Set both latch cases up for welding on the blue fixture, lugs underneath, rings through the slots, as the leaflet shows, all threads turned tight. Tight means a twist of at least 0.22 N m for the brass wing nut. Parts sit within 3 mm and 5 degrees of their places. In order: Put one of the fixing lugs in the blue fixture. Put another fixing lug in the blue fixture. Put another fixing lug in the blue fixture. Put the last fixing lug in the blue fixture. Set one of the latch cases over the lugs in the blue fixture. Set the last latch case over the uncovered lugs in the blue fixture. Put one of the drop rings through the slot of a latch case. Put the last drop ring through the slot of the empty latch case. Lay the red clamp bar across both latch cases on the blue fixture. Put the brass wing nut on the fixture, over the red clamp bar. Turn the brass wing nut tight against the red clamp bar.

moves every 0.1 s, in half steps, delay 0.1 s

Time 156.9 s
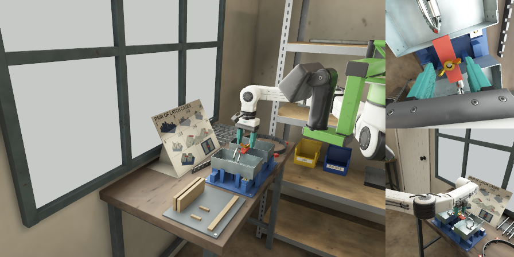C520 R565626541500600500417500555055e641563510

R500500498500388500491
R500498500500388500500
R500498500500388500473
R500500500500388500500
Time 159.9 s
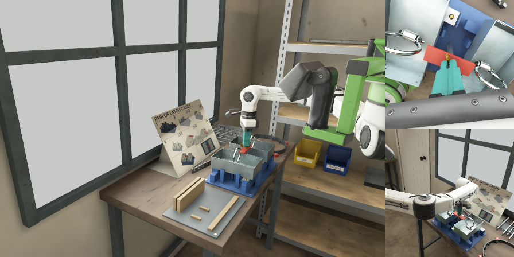C520 R565626540500600499506501600003e641564510

R498500502502612500500
R498500502502612500500
R498500504500612500500
R498500504500614500500
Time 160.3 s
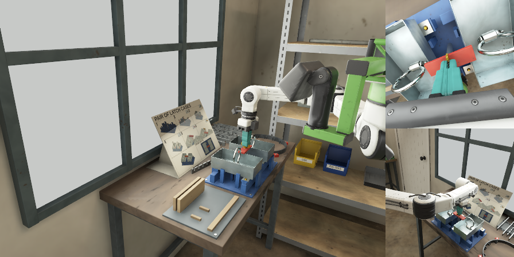C520 R565626540500600500577500564003e642563510

R498500504502614500500
R500500504502612500500
R500500504502612500500
R500500504502612498500
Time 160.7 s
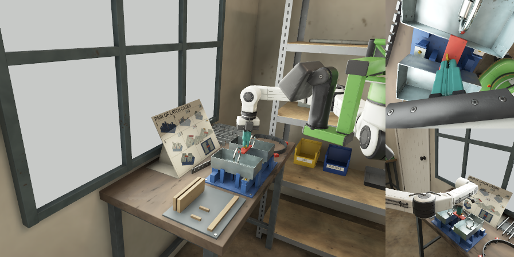C520 R565626540499600500599501487003e641561510

R500500504500612498500
R500500504502612500500
R501500504502612500500e500500500
R501500504502612500500
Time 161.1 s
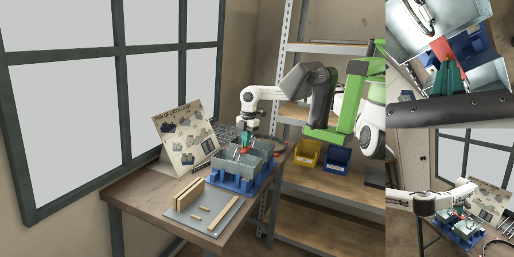C520 R565626540500600500558500418003e641560510

R502500502500612498500
R502500502500606498540
R502500502500568498540
R502500502502526498540
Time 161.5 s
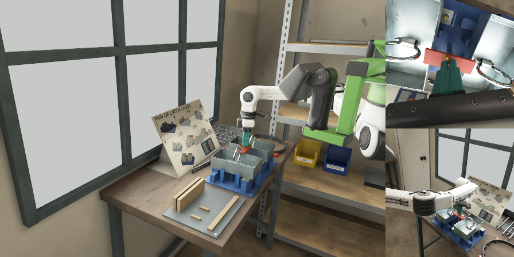C520 R564626540500600500485500401003e641560510

R502500502502504498540
R500498498500498500540
R500498498500498500534
R500500500500500500500
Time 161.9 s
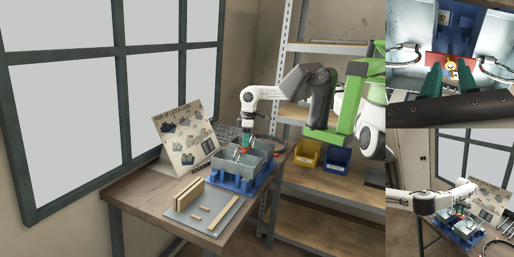C520 R565626541500600500480500402034e641559510

R500500500
hold
hold
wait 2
R500498500500454500500
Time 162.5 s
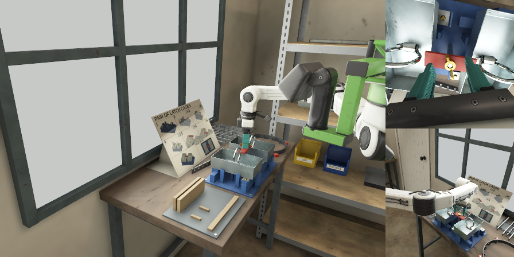C520 R565626541500600500480500402055e641559510

R500498500500408500500
R500500500500390500500
R500500500500388500500
R500500500500388500500
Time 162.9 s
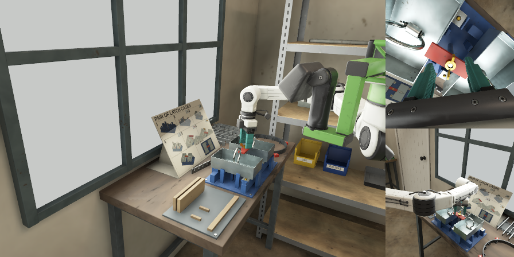C520 R565626541500600500532500405055e641560510

R502500500500388500500
R502500498500388500500
R500498498500388500500
R498498500500388500500
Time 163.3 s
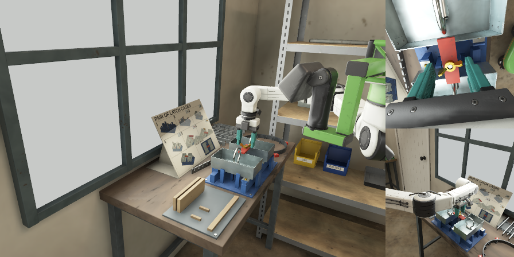C520 R565626541500600500591500459055e641561510

R498500500500388500500
R500500500500388500500
R500500500500388500500
R500500500500388502500
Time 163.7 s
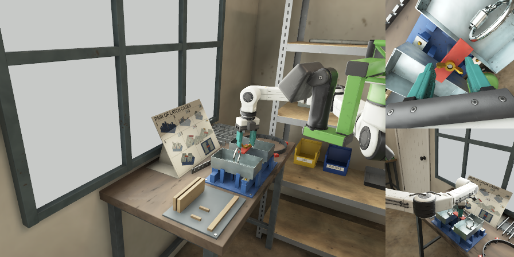C520 R565626541500600500592500539055e641562510

R500500498500388502500
R502498500500388500500
R500498500500388500500
R500500500500388500500e500508500
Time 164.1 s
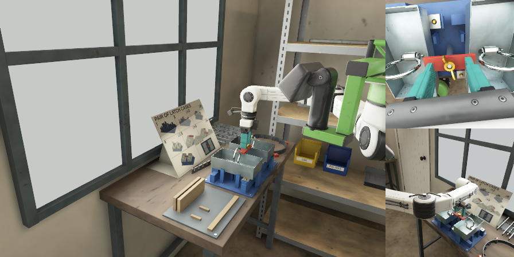C520 R565626541500600500524500597055e641563510

R500500500500388500500
R500498500500388500500
R500498500500388500500
R502500500500388500500
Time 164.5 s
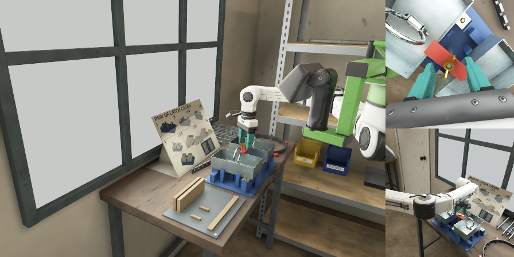C520 R565626541500600500454500589055e641564510

R500500498500388500500
R500498498500388500500
R500498500500388500491
R500500500500388500500
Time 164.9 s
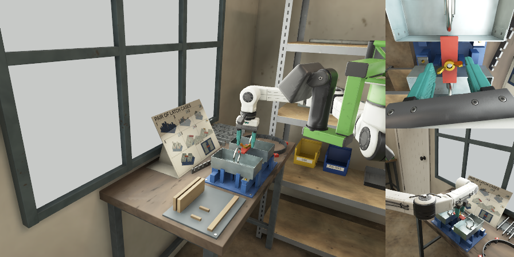C520 R565626540500600500404500527055e641564510

R500500500500388500473
R500500500500388500500
R500498500500396500500
R502498500500434500500
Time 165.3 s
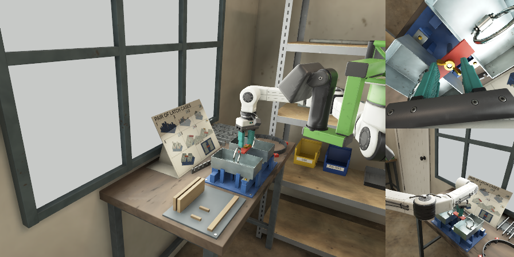C520 R565626540500600500415500447034e641564510

R502498500500474500500
R500500500
R500500500500500500472
hold
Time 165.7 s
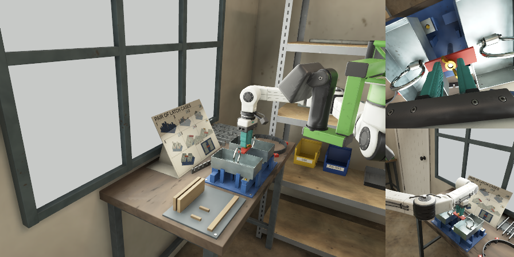C520 R565626541500600500434500425028e641564510

hold
hold
hold
hold
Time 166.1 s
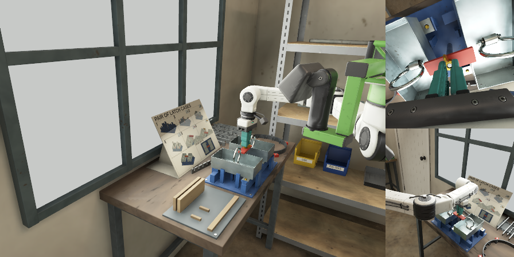C520 R565626540500600500434500425006e641564510

hold
hold
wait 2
R502500500500546498500
R502500500500592498500
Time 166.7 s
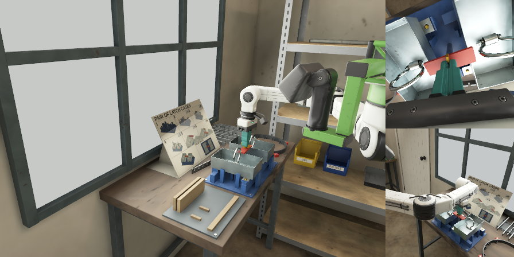C520 R565626540500600500432500427003e641564510

R502500500500612500500e500502500
R502500500500612500500
R502500500500612500500
R500500500500612500500
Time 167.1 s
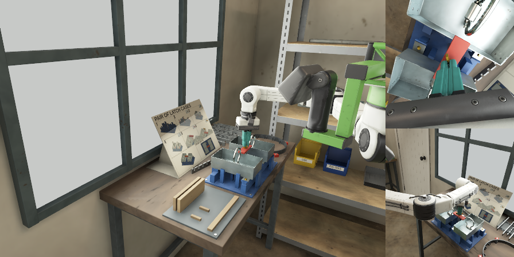C520 R565626541500600500400500498003e641564510

R500500500500612500500
R500500500500612500500
R500500500500612500500e502506500
R498500500500614500500
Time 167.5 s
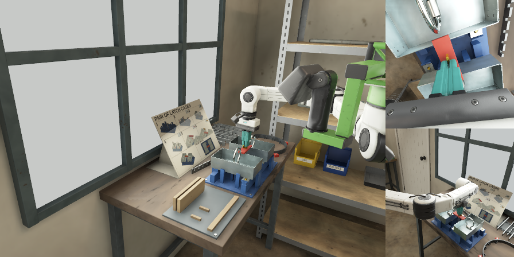C520 R565626540500600500431500572003e641563510

R498500500500614500500
R498500500500612500500
R498500502500612500500
R498500502502612500500
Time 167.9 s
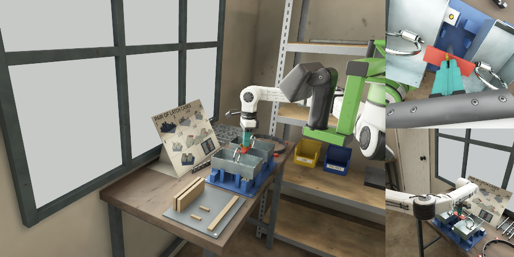C520 R565626540500600499506501600003e641564510

R498500502502612500500
R498500502502612500500
R498500504500612500500
R498500504500612500500
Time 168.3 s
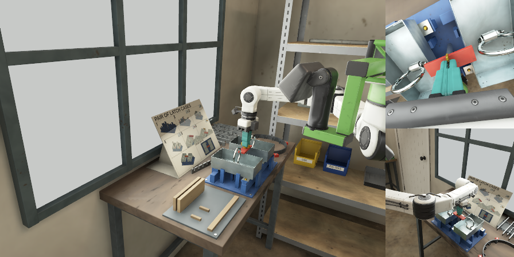C520 R565626540500600500577501564003e642563510

R498500504502614500500
R500500504502614500500
R500500504500612500500
R500500504500612500500
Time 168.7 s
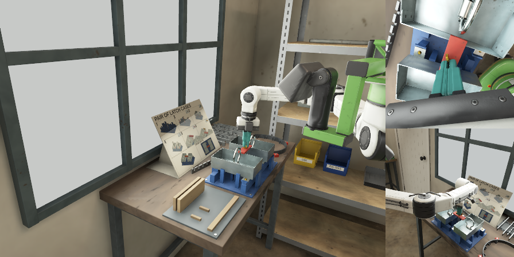C520 R565626540500600500597500476003e641562510

R500500504500612498500
R500500504500612498500
R501500504502612500500e500498500
R501500504502614500500
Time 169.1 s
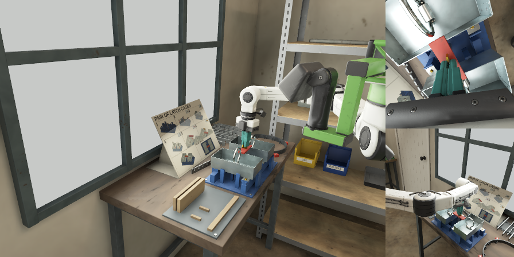C520 R565626540500600499558499418003e641560510

R502500502502614498500
R502500502500606498540
R502500502500566498540
R502500502500524498540
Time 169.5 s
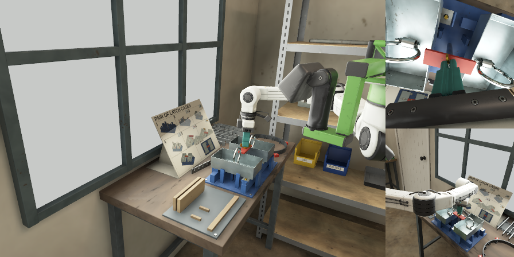C520 R565626540500600500484500401003e641560510

R502498502502504498540
R502498500500500498540
R500498498500500500538
hold
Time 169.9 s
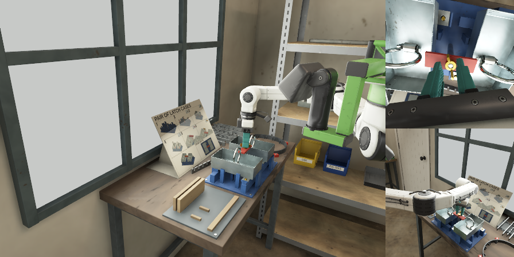C520 R565626541501600500480500402031e641559510

hold
R500500500
hold
hold
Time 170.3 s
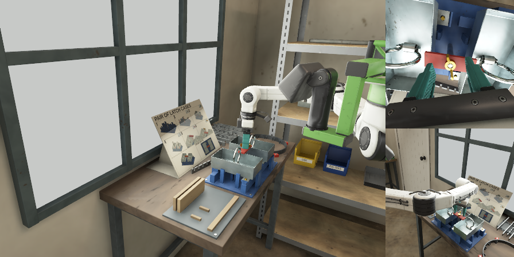C520 R565626541500600500480500402055e641559510

hold
R500498500500458500500
R500498500500416500500
R500500500500400500500
R500500500500400500500
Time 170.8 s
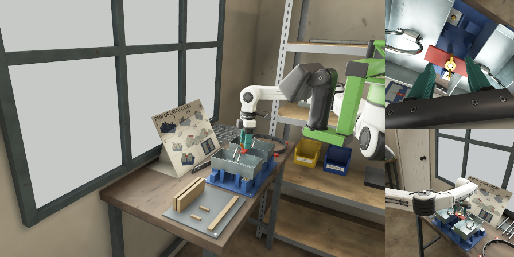C520 R565626541500600500518500402055e641560510

R500500498500398500500
R502500498500398500500
R502500500500398500500
R500498500500398500500
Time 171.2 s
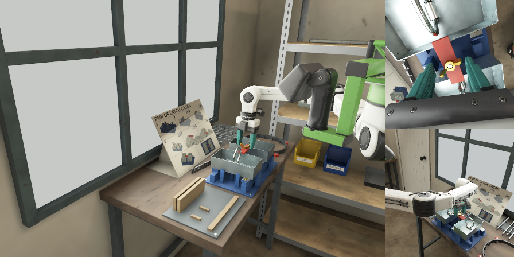C520 R565626541500600500585500448055e641561510

R498498500500398500500
R500500500500398500491
R500500500500398500500
R500498500500398502473
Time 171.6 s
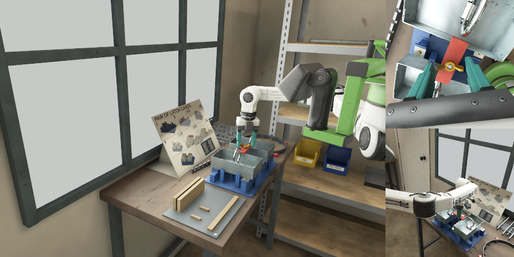C520 R565626541500600500599500511055e641562510

R500498500500398502500
R500500500500406500500
R500500498500440500500
hold
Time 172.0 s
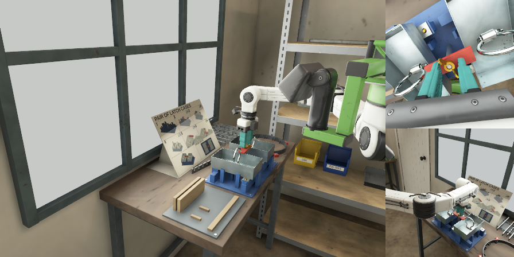C520 R565626541500600500570500572028e641562510

R502500500500496500500
R500500500500500500472
hold
hold
hold
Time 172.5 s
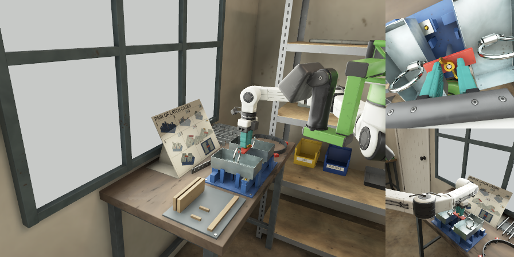C520 R565626541500600500566501575027e641562510

hold
hold
hold
hold
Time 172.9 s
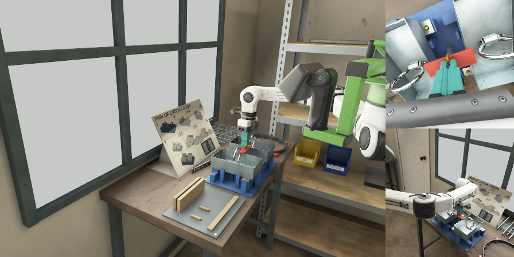C520 R565626540499600499567501575003e641563510

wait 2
R500498500500544500500e500504500
R500498500500588500500
R500498500500606500500
R502498500500606498500
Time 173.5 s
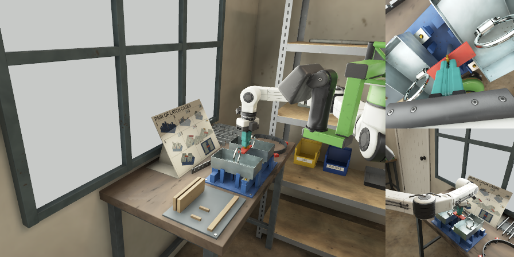C520 R565626540499600500594501533003e641563510

R500498500500606498500
R500498500500608500500
R500498500500608500500
R500498500500608500500e500498500
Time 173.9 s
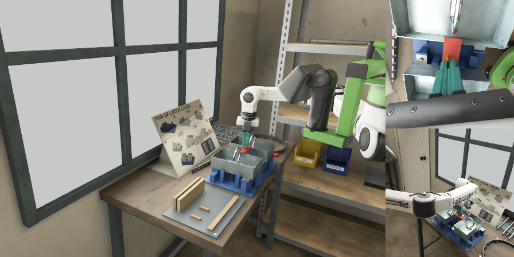C520 R565627540500600500594500466003e641561510

R500498500500608500500
R500498500500600500500
R500498502500564500500
R500498502500526500500
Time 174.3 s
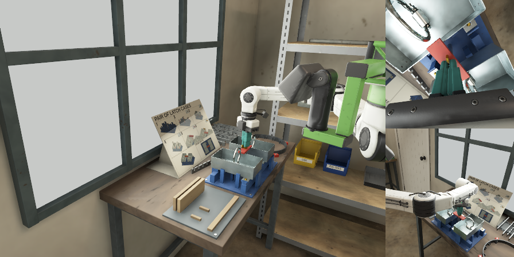C520 R565627540500600500546500411003e641561510

hold
R498498502502504500500
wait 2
R500498502502518500500
R500498502502532500500
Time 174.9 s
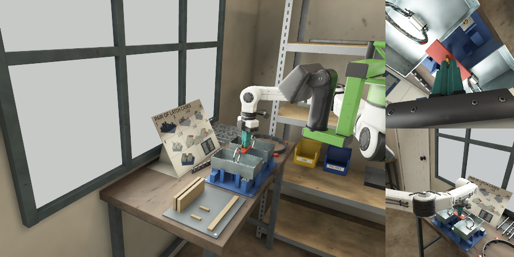C520 R565627540500600500544500410003e641561510

R500498502500526500500
hold
hold
R498498502502506500521
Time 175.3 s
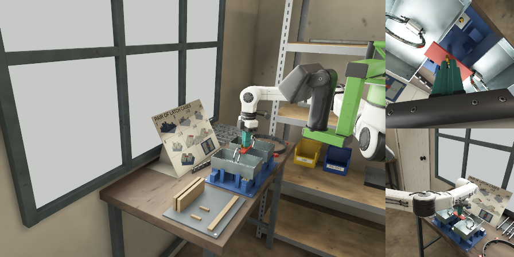C520 R565627540500600500532500405003e641560510

hold
hold
hold
hold
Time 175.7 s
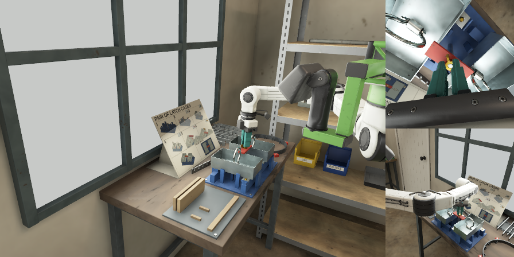C520 R565626541500600500531500405017e641560510

hold
R502498498500500500504
R502490498
R500476500500500500512
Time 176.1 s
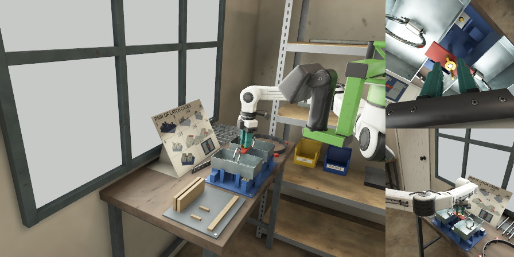C520 R565626541500600500530500405028e641560510

R500452500
R500432500500500500517
R500418500
R500414500500500500517
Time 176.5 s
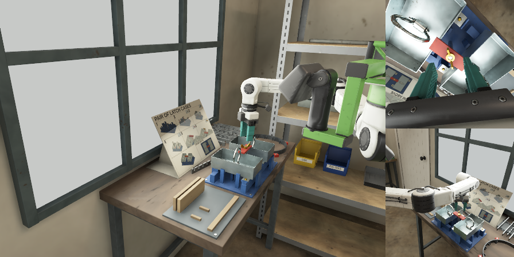C520 R565615541500600500530500405053e641555509

R500416500
R500426500500500500508
R498444498
R500464498
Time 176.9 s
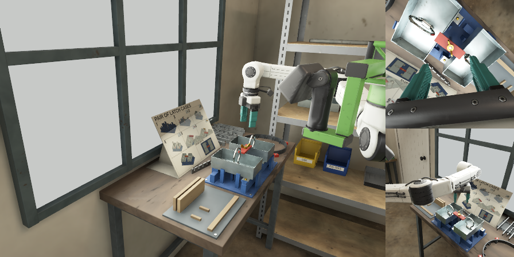C520 R565598541500600501530501405071e640546507

R500484500
hold
hold
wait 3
R502500500
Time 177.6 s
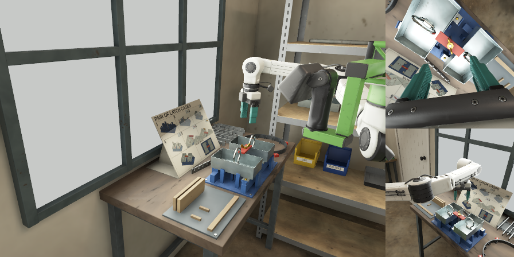C520 R565595541500600500530500405071e640543507

hold
hold
hold
hold
hold
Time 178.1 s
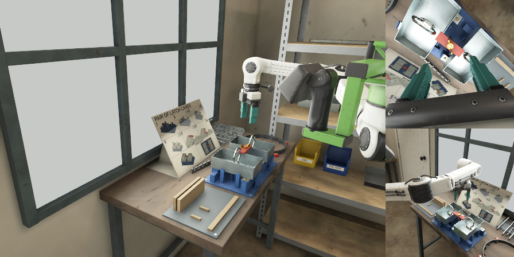C520 R565595541500600500530500405071e640544507

hold
hold
hold
hold
